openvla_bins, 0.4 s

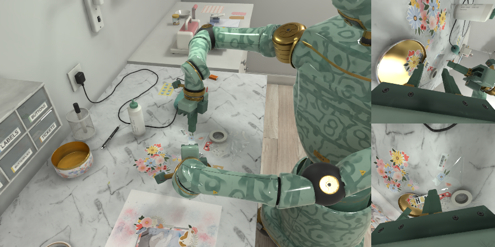R 22 16 964, -3 84 54, 57 -43 70, 0. L 16 103 874, 1 -13 99, -7 -99 -13, 46. Camera 1458, -5 -76 -64

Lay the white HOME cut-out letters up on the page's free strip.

129 125 129 128 128 128 0 126 127 129 128 128 128 106
